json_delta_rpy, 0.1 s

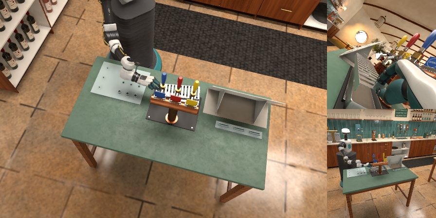R 712 -213 77, 63 37 -68, 53 43 73, 0, tips 14 41 123, 23 54 125, 10 56 126, -10 43 56, -22 42 51. Base. Camera 1427 -757 1552, -35 30 -89, 56 83 6

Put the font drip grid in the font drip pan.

{"arm": {"position": {"x": 0.9, "y": -2.7, "z": -1.2}, "rotation": {"roll": 0.1, "pitch": 0.1, "yaw": -1.0}, "middle": {"middle_x": -0.1, "middle_y": -1.0, "middle_z": -0.8}}}
